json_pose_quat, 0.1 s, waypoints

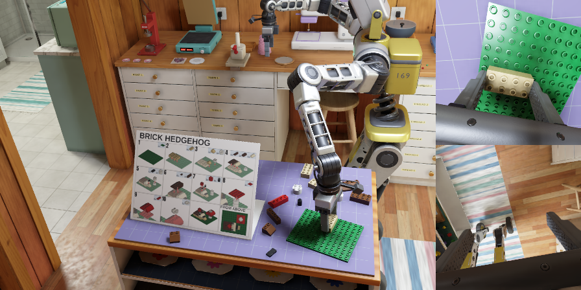R 488 -285 229, 0 0 -100, 0 -100 0, 110. L 157 642 42, -7 2 -100, 29 96 0, 63. Base. Camera 159 1708 1019, 25 -80 -55, -97 -25 -8
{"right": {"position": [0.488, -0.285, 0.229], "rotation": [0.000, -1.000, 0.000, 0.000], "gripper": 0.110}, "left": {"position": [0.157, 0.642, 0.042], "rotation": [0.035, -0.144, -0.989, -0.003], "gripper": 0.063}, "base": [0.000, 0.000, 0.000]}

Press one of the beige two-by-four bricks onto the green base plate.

{"right": {"position": [0.488, -0.285, 0.228]}, "left": {"position": [0.157, 0.642, 0.040], "rotation": [0.035, -0.146, -0.989, -0.003], "gripper": 0.053}}
